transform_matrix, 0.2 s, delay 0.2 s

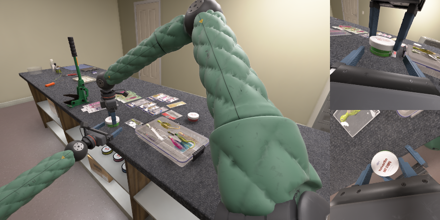R 826 -451 1005, -1 0 -100, -94 33 1, 72. L 808 -427 971, 26 -97 0, -97 -26 0, 110. Camera 125 -75 1431, 59 -67 -45, -75 -66 0
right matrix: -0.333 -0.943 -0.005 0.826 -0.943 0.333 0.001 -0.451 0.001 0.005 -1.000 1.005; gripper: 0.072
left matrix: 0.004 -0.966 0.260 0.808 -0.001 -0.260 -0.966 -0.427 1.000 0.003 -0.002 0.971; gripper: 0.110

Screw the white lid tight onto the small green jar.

right matrix: -0.383 -0.924 0.003 0.887 -0.924 0.383 0.003 -0.476 -0.004 -0.002 -1.000 1.005; gripper: 0.067
left matrix: 0.003 -0.966 0.257 0.792 -0.001 -0.257 -0.966 -0.369 1.000 0.003 -0.002 0.984
